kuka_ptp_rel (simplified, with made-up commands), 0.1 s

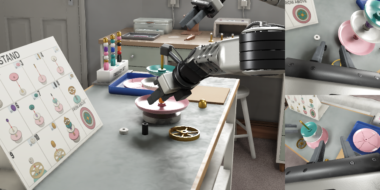R joints 109 78 -91 108 -78 56 -3, 505 -296 270, 64 42 -64, 55 -83 0, 42. L joints 98 38 -110 107 -129 34 54, 544 40 112, 60 -49 -64, -63 -77 0, 39. Torso joints 343. Base. Camera 352 1195 484, 19 -94 -30, -98 -20 0

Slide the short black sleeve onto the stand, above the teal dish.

R: PTP_REL {A1 0.02, A2 -0.04, A3 0.00, A4 0.01, A5 -0.04, A6 0.02, A7 0.06}
L: PTP_REL {A1 -2.17, A2 0.57, A3 0.14, A4 -0.89, A5 -1.91, A6 -0.85, A7 0.25}
